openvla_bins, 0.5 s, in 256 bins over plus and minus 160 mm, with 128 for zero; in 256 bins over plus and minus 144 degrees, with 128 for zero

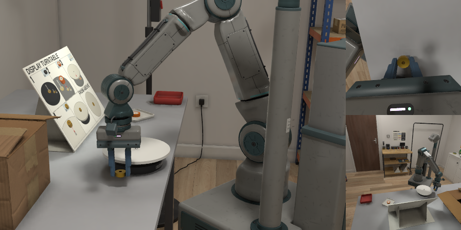R -139 149 1295, 1 96 27, -100 1 0, 29. Base. Camera 580, 2 -95 -30

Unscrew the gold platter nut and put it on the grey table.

127 149 134 129 130 130 0 128 128 128
